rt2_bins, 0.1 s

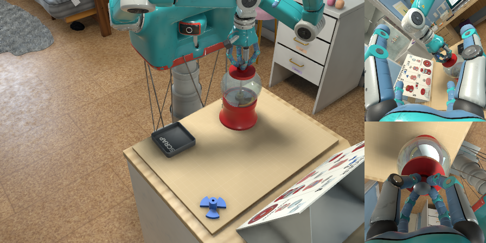R 459 -76 237, 2 0 -100, -91 42 -2, 19, tips 0 -18 123, 13 0 122, 0 14 122, -22 0 122. L 375 118 409, 35 -93 -7, -94 -35 0, 126, tips 0 73 123, 73 0 123, 0 -73 123, -73 0 123. Camera 1170 -707 863, -64 37 -68, 53 85 -4

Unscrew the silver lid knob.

0 128 129 128 129 127 169 247 128 127 129 128 128 128 128 128 128 128 128 128 128 128 128 128 128 128 0 128 128 128 128 128 128 128 128 128 128 128 128
